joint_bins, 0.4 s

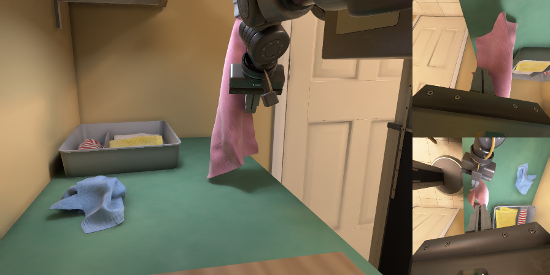R joints 134 12 -105 117 -59 31 -89, 418 -43 419, 5 11 -99, 95 32 8, 2. L joints 73 29 -86 119 -50 -3 69, 396 -11 203, -13 -69 -71, 98 -21 2, 2. Torso joints 784. Base. Camera 617 674 301, -16 -96 -24, -99 16 0

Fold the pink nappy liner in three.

125 131 130 133 129 125 141 12 137 146 133 146 120 130 142 0 128 128 128 128
